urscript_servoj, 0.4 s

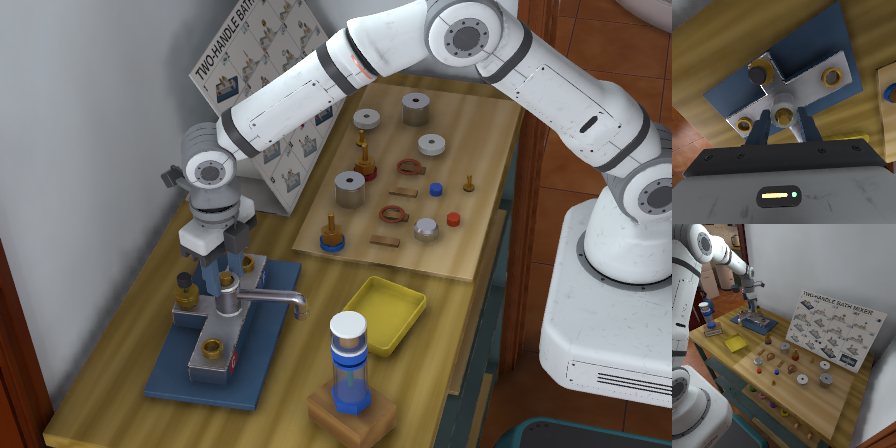R joints -24 40 83 0 57 45, 626 246 111, 0 0 -100, -35 -94 0, 38. Torso joints 492. Camera 106 1329 1230, 23 -72 -65, -96 -28 -3
servoj([-0.4124, 0.6971, 1.4522, -0.0055, 0.9889, 0.7769])
rq_move(166)
set_torso([0.492])

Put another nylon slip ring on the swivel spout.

servoj([-0.4122, 0.6967, 1.4535, -0.0050, 0.9869, 0.7763])
rq_move(136)
